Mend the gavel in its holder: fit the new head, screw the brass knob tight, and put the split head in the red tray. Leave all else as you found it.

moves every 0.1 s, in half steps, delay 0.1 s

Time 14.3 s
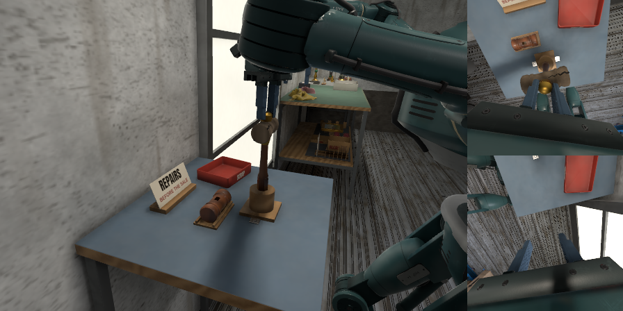C521 R550525480500600500406500535054e621475506 L520539412500600499563500577026e514495338

L500500500502378499500e504482499
L500500503502378499500
L500500503501376502500
L498500501501378502500e505482496
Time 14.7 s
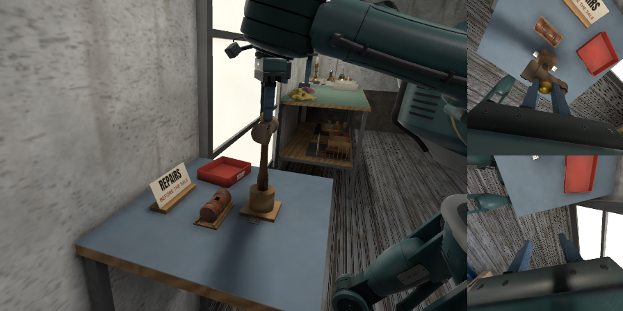C521 R550525480500600500406500535054e621475506 L520539412501600499480501598026e515491338

L498500501502378503500
L498500501502376503500
L500500500501376502500e508476494
L498500501501376502500
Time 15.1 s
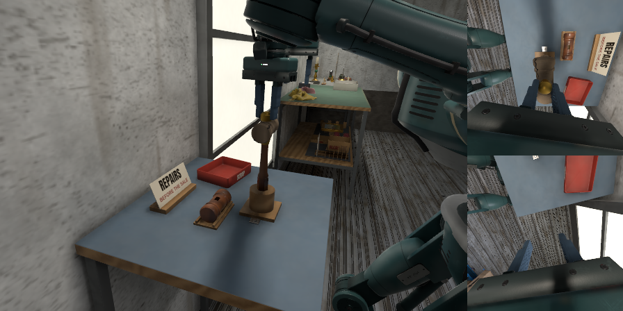C521 R550525480500600500406500535054e621475506 L520539412500600500411501546026e516488337

L500500500501378502500
L498500501501378502500e509478498
L498500501501376502500
L500500500500376500500
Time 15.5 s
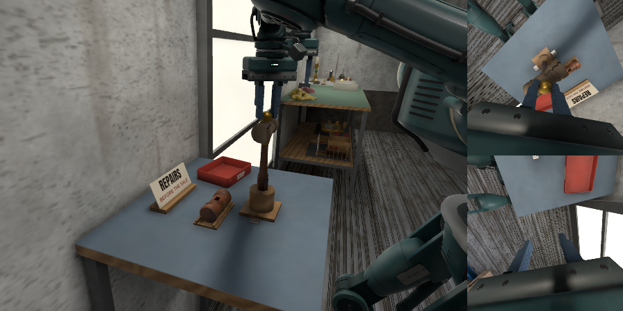C521 R550525480500600500406500535054e621475506 L520539412500600500409500459026e518483337

L500500500500378500500e511474501
L500500500501378502500
L500500500501378502500
L500500500503378500500e514472502
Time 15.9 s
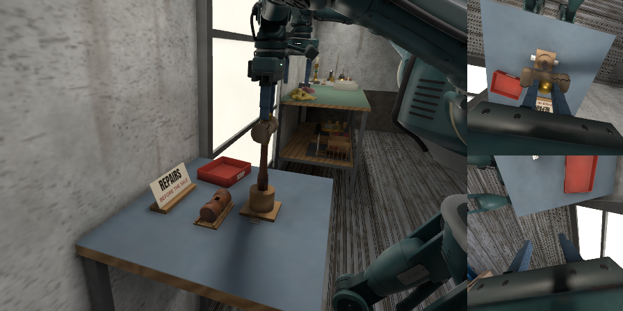C521 R550525480500600500406500535054e621475506 L520539412500600500475500403025e520478337

L498500501503378500500
L498500501501376502500
L498500501501378502500e519470505
L497500500501386502500
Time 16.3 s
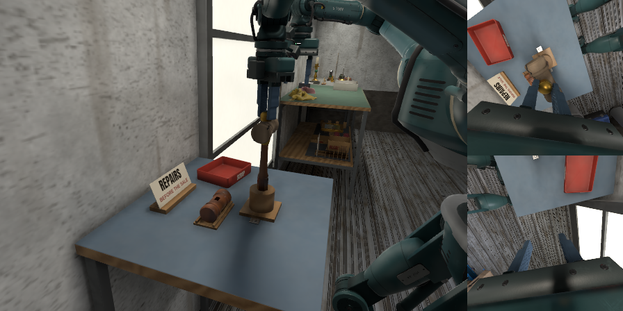C521 R550525480500600500406500535054e621475506 L520539412500600500560499420025e523473338

L499500498501428502500
L499500498501472502500
hold
L498500501
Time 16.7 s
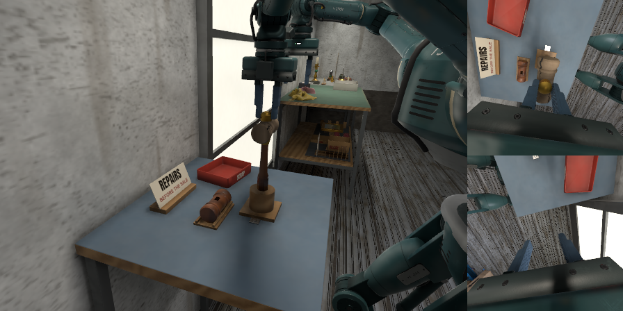C521 R550525480500600500406500535054e621475506 L520539412501600500593499463025e526469338

L498500501501508502511
L498500501501550502500e494508499
L500500500500596500500
L500500500500618500500
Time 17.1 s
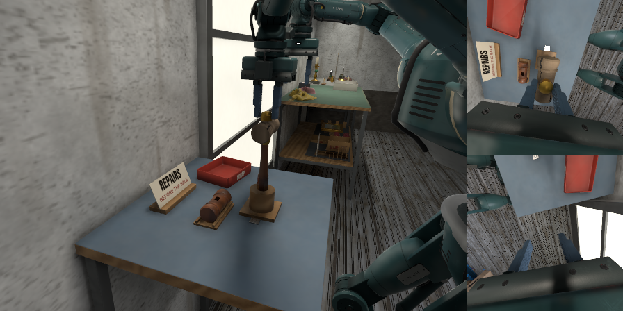C521 R550525480500600500406500535054e621475506 L520539412501600500587500450035e525469338

L500500500500622500500e483528495
L500500500500622500500
L500500500500622500500e487524500
L500502500500624500500
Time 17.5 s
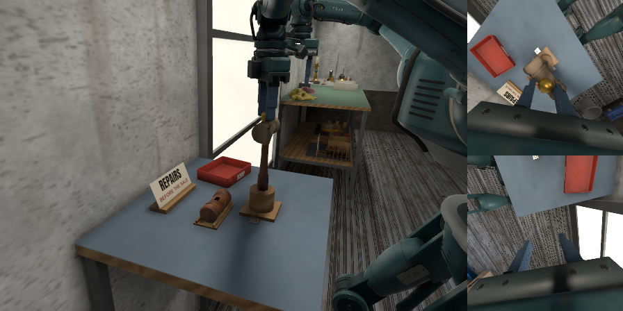C521 R550525480500600500406500535054e621475506 L520538412500600500517500402036e521476337

L500500500500624500500
L500500500500624500500e490522500
L500500500498624501500
L500500500498622501500
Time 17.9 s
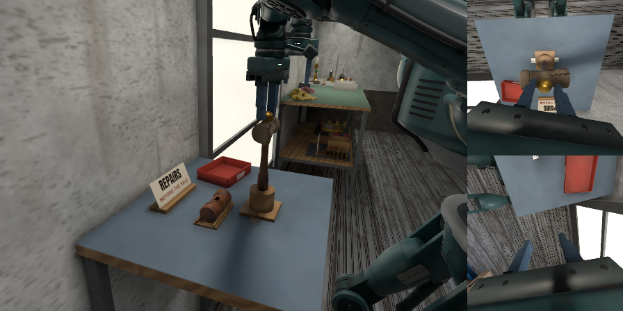C521 R550525480500600500406500535054e621475506 L520539412501600501433501425036e519481337

L500502500500624500500e491524502
L500500500500624500500
L500500500500622500500
L500500500498622501500e494518502
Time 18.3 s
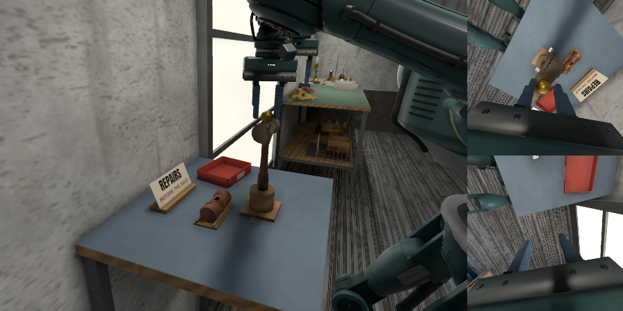C521 R550525480500600500406500535054e621475506 L520539412500600501400500506036e517486337

L500500500497624500500
L500500500497624500500e495514504
L500502500500622500500
L500500500500622500500
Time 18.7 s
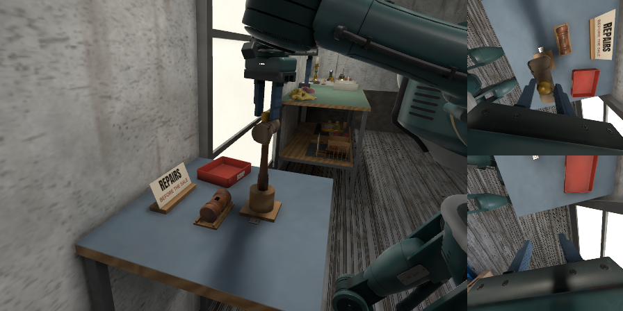C521 R550525480500600500406500535054e621475506 L520539412500600500442500582036e515490337

L500500500500624500500e497514502
L501500502500624500500
L500500500500622500500
L500500500500624500500e497514502
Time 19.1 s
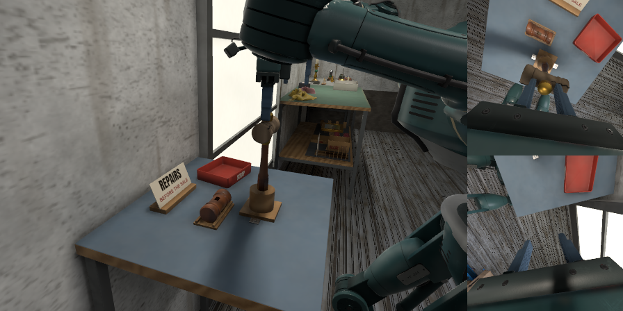C521 R550525480500600500406500535054e621475506 L520539412500600500528500596036e515494338

L500502500498616501479
L500500500498574501500
hold
L500500500500504500500
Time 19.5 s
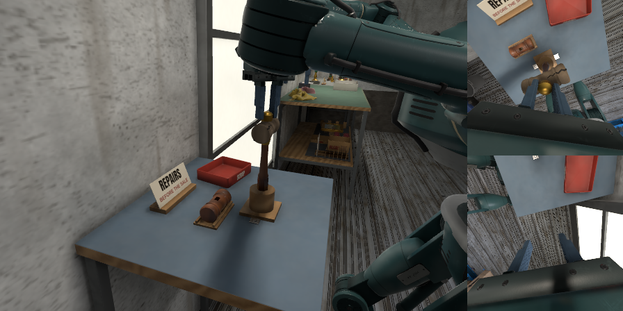C521 R550525480500600500406500535054e621475506 L520539412500600500586500550027e514496338

L500500500500492500500
L500500500500450500500
L500500500502404499500e503486498
L500500500502382499500
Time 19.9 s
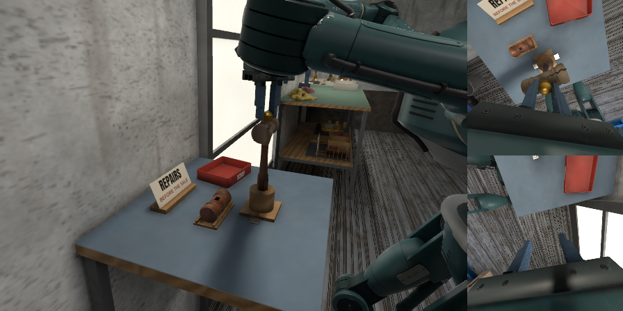C521 R550525480500600500406500535054e621475506 L520539412500600500579500561026e514496338

L500500500502378499500
L501500502503378500500e503484498
L500500503501376502500
L498500501501376502500e505480496
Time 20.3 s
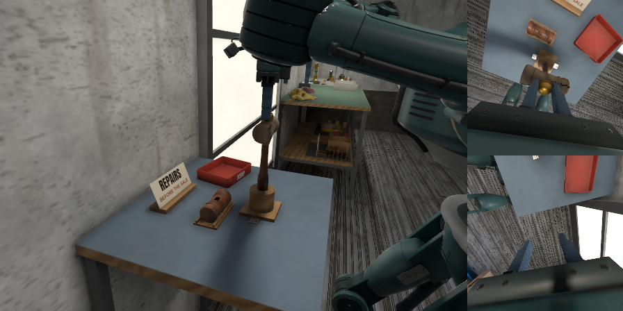C521 R550525480500600500406500535054e621475506 L520539412500600500504500600026e515493338

L500500500503376500500
L498500501503376500500e506478495
L498500501501376502500
L498500501501378502500
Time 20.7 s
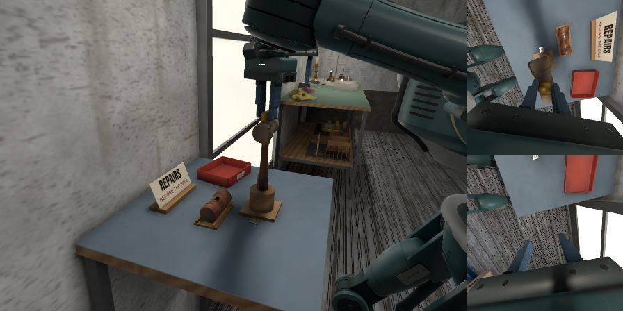C521 R550525480500600500406500535054e621475506 L520539412501600500424501565026e516489337

L498500501501378502500e506480498
L498500501501376502500
L498500501501376502500e510474500
L498500501501378502500
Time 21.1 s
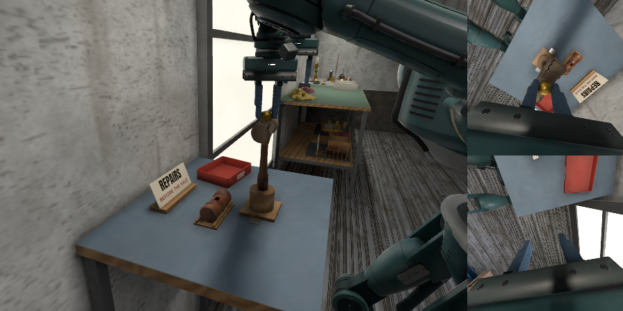C521 R550525480500600500406500535054e621475506 L520539412501600500402501481026e517485337

L498500501500376500500
L500500500500376500500e511474501
L500500500500376500500
L500500500501376502500
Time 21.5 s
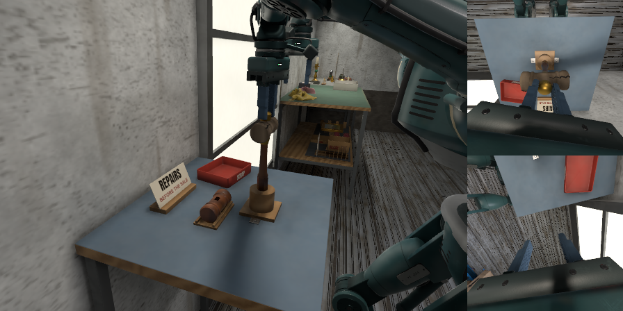C521 R550525480500600500406500535054e621475506 L520539412500600500454500411026e519480337

L498500501501376502500e514472502
L498500501501378502500
L500500500501386502500e517472502
L499500498501428502500
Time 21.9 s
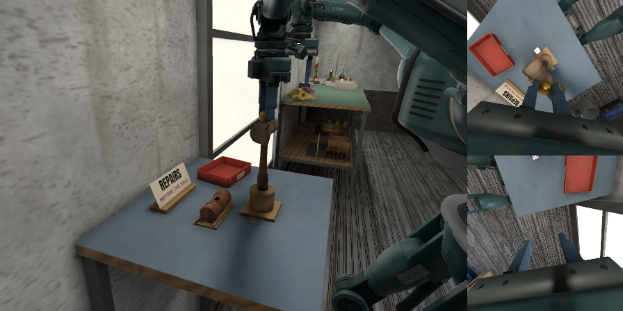C521 R550525480500600500406500535054e621475506 L520539412500600500541500409026e522474338

L500500500501472502500
L498500501
hold
L498500501500508500510
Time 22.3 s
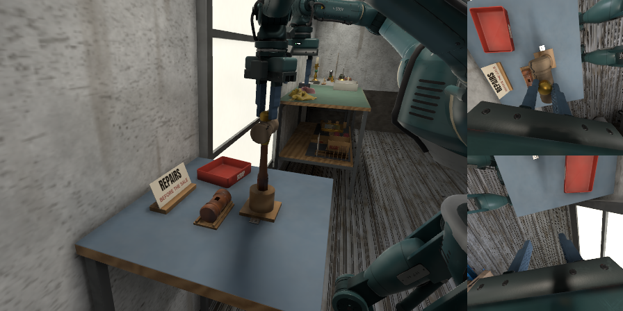C521 R550525480500600500406500535054e621475506 L520538412500600500568500426026e523472338

L500500500500550500500
L500500500502594499500e488520494
L499500498502618499500
L500500500500624500500
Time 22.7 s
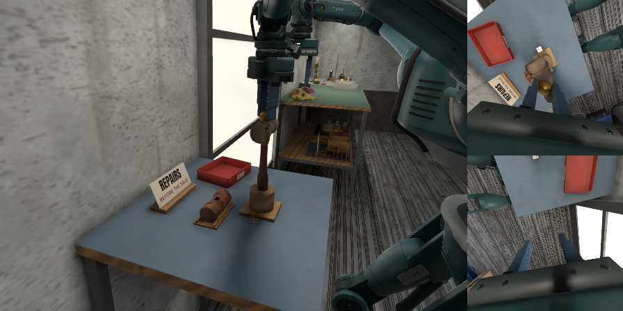C521 R550525480500600500406500535054e621475506 L520539412500600500539500408026e522474337

L498500501500624500500e488524497
L500502500500624500500
L500500500500624500500
L500502500498622501500e490524500
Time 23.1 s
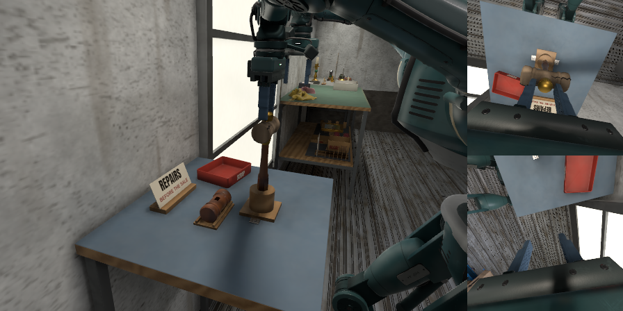C521 R550525480500600500406500535054e621475506 L520539412500600501452501412036e519480337

L500500500498622501500
L500500500500624500500e493518501
L500500500499624498500
L500500500500624500500
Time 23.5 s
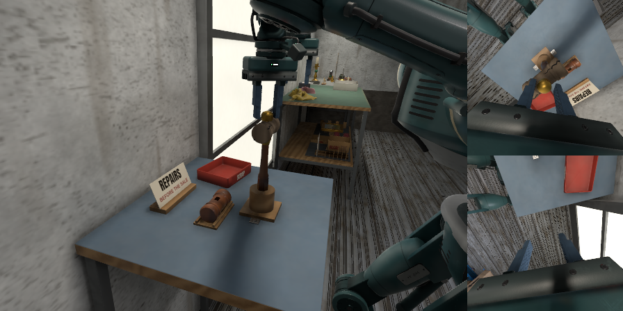C521 R550525480500600500406500535054e621475506 L520539412500600500401500483036e517485337

L500502500498624501500e494520502
L500500500498624501500
L500500500500624500500e495516504
L500500500499622498500
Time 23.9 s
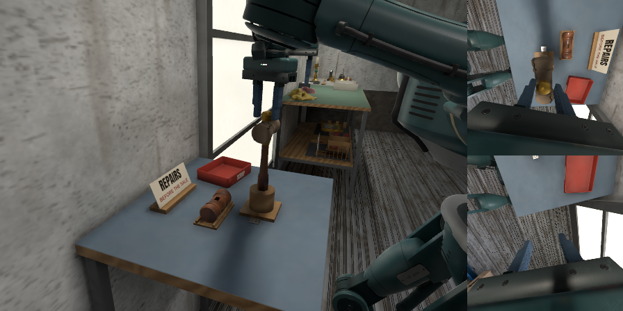C521 R550525480500600500406500535054e621475506 L520539412500600500426500567036e516490337

L500500500500622500500
L500500500500622500500e497514502
L500500500498624501500
L500500500498624501500
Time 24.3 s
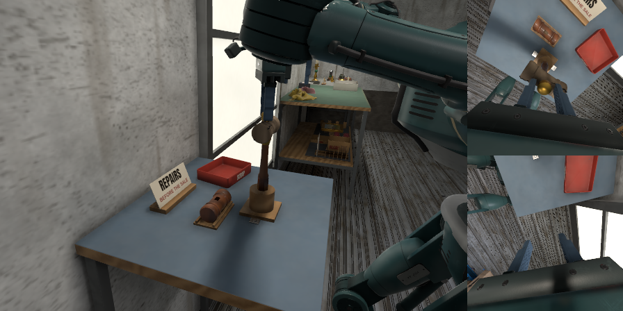C521 R550525480500600500406500535054e621475506 L520539412500600500506500600036e515493338

L500500500500622500500e497514502
L500502500500614500479
L500500500500572500500
L500500500499528498500
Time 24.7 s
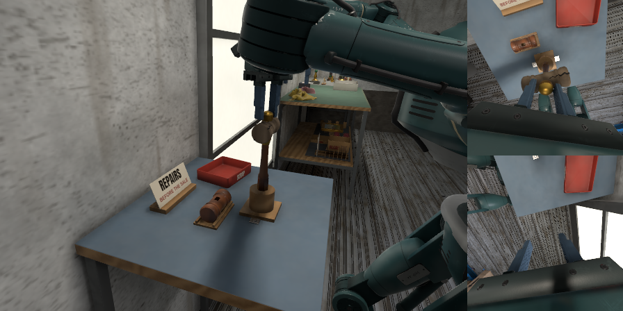C521 R550525480500600500406500535054e621475506 L520539412500600500580500560031e514496338

L500500500
L500500500500492500500
L500500500500450500500e502490496
L500500500500404500500
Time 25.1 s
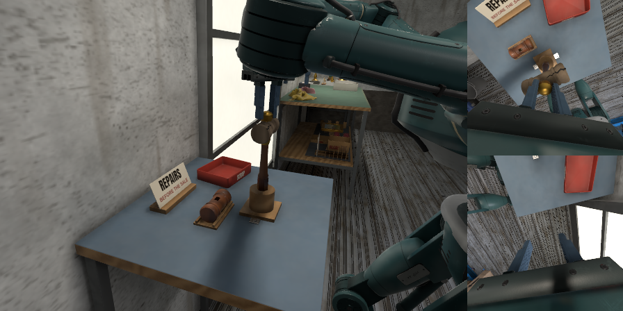C521 R550525480500600500406500535054e621475506 L520539412500600500586500551026e514497338

L500500500500382500500
L501500502501378502500e503482495
L501500502503378500500
L500500500503376500500
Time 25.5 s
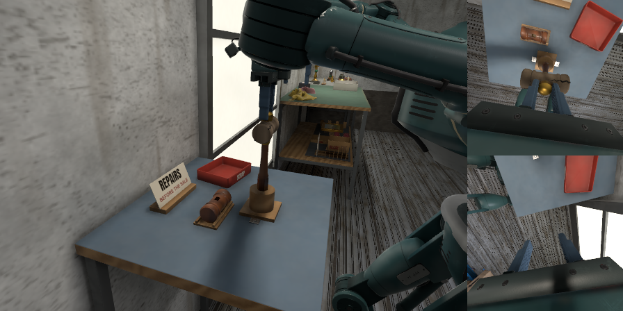C521 R550525480500600500406500535054e621475506 L520539412500600500526500596026e514494338

L500500500502378499500e505482496
L500500500502376499500
L501500502501376502500
L500500503501376502500e506480498
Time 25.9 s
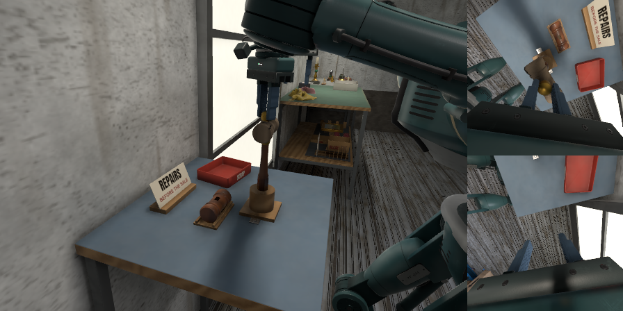C521 R550525480500600500406500535054e621475506 L520539412501600500441501581026e515490337

L500500503501378502500
L498500501501376502500
L498500501501376502500e508478497
L498500501501376502500
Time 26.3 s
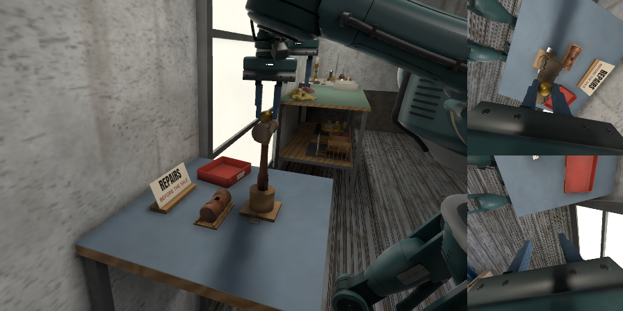C521 R550525480500600500406500535054e621475506 L520539412500600499400501504026e516487337

L498500501501378502500e510474500
L498500501501376502500
L498500501501376502500
L498500501501376502500e513472500
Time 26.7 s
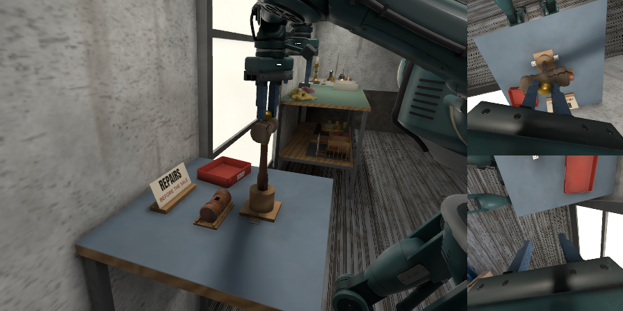C521 R550525480500600500406500535054e621475506 L520539412501600500435500424026e518482337

L497500500500378500500
L499500498500376500500
L499500498500376500500e515470503
L500500500501376502500
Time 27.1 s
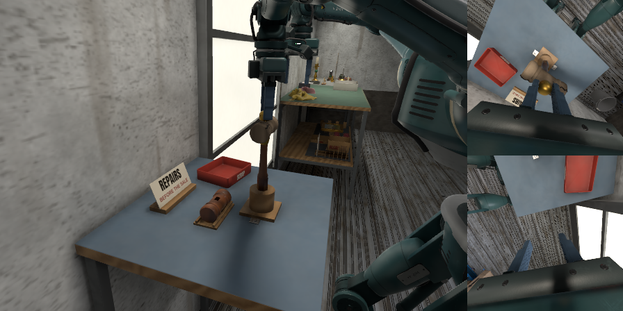C521 R550525480500600500406500535054e621475506 L520539412500600500519500402026e521476337

L500500500501378502500
L498500501501386502500e518472504
L498500501501426502500
hold
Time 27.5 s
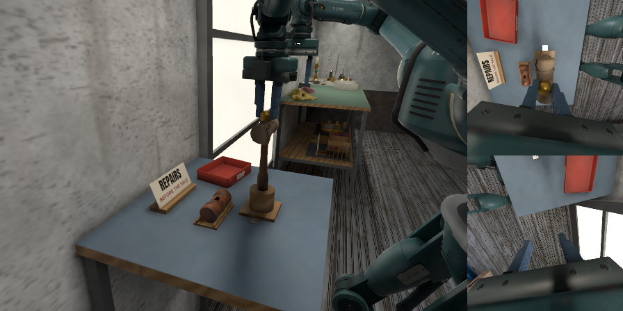C521 R550525480500600500406500535054e621475506 L520538412501600500588499452026e524470338

hold
hold
L500500500500550500510
L500500500500600500500e485524494
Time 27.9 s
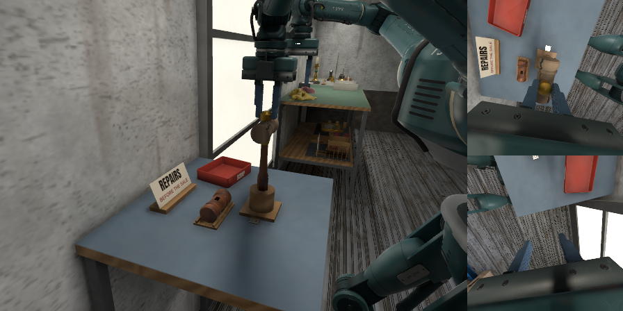C521 R550525480500600500406500535054e621475506 L520538412500600500593499463026e525469338

L499502498500620500500
L499500498500624500500e483528495
L500500500500624500500
L500500500500624500500e486526496
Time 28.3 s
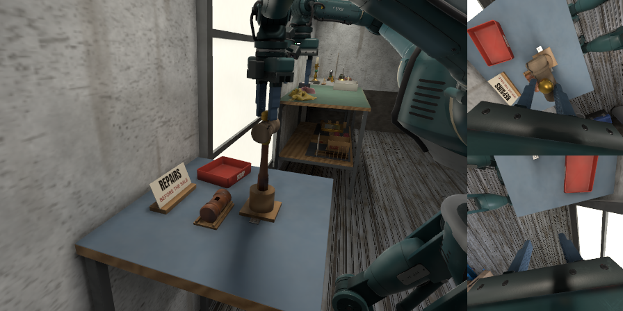C521 R550525480500600500406500535054e621475506 L520539412500600500539500408036e522475337

L500500500500624500500
L500500500500622500500e490522500
L500500500500622500500
L501500502499622498500
